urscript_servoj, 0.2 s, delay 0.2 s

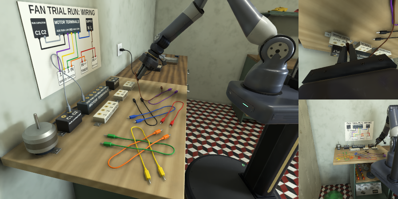R joints 33 55 80 48 30 -99, 595 -248 83, 52 10 -85, -40 90 -14, 10. Torso joints 542. Base. Camera 649 649 388, -12 -89 -44, -99 10 6
servoj([0.5750, 0.9587, 1.3965, 0.8443, 0.5178, -1.7264])
rq_move(232)
set_torso([0.542])
set_base([0.000, 0.000, 0.0000])

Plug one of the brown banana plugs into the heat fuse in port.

servoj([0.5763, 1.0147, 1.4146, 1.5130, 0.4413, -2.0297])
rq_move(255)
set_base([0.000, 0.000, -0.0001])
